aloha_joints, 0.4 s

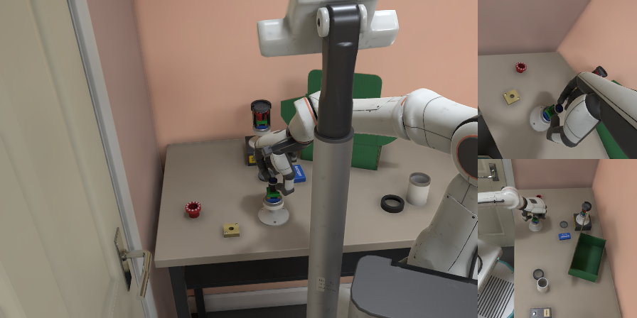R joints -52 -18 131 -11 35 -7, 326 368 103, 0 -2 -100, 62 78 -1, 18, tips 24 39 154, 24 95 156, 9 62 105, -14 57 94, -30 56 85. Torso joints 435. Base. Camera -612 58 854, 76 33 -56, 36 -93 -5
[-0.908, -0.307, 2.288, -0.189, 0.609, -0.126, 0.13, 0.024, 0.039, 0.154, 0.024, 0.095, 0.156, 0.009, 0.062, 0.105, -0.014, 0.057, 0.094, -0.030, 0.056, 0.085, 0.435, 0.000, 0.000, 0.000]

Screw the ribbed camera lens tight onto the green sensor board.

[-0.749, -0.232, 2.226, 0.346, 0.768, -1.117, 0.13, 0.025, 0.039, 0.154, 0.024, 0.094, 0.156, 0.008, 0.062, 0.105, -0.014, 0.057, 0.094, -0.030, 0.056, 0.084, 0.435, 0.000, 0.000, 0.000]
